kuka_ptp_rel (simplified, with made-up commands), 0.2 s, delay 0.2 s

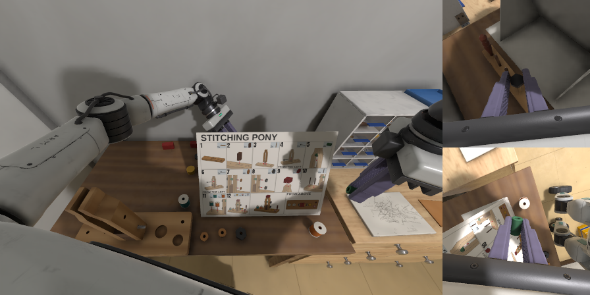R joints 117 57 -107 118 -75 88 -17, 389 -243 231, 0 -1 -100, -97 24 0, 18. L joints 79 21 -93 44 -45 75 88, 573 57 112, -18 -69 -70, -97 25 0, 25. Torso joints 390. Base. Head 15 47. Camera 147 21 558, 66 18 -73, 26 -97 0

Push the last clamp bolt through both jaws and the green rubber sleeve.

R: PTP_REL {A1 0.02, A2 0.03, A3 0.01, A4 0.06, A5 0.00, A6 0.00, A7 0.03}
R: GRIP(0.0)
L: PTP_REL {A1 0.69, A2 0.46, A3 0.04, A4 0.96, A5 0.01, A6 0.13, A7 0.80}
L: GRIP(0.2)
